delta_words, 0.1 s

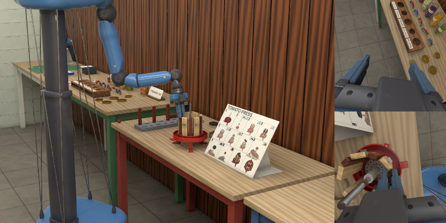R 75 723 2740, 13 96 -23, -88 0 -48, 11. L -720 477 3564, -4 74 67, 100 0 6, 94. Base. Camera 1673, 0 25 97, 100 0 0

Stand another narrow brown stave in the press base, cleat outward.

R down 4 close 11 L right 0 B500500500
